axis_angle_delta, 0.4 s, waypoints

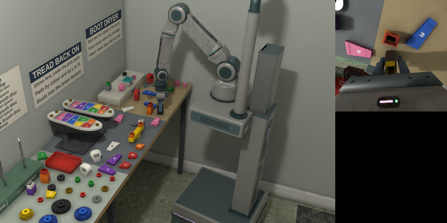R 420 84 43, 0 0 -100, 55 -83 0, 37. Base. Camera -549 1709 1174, 42 -74 -52, -86 -51 3

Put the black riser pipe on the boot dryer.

position: 0.0 -0.1 -0.5; rotation: -0.33 -0.88 -0.35 0.1; gripper: 0.0
base: 0.0 0.0 0.0
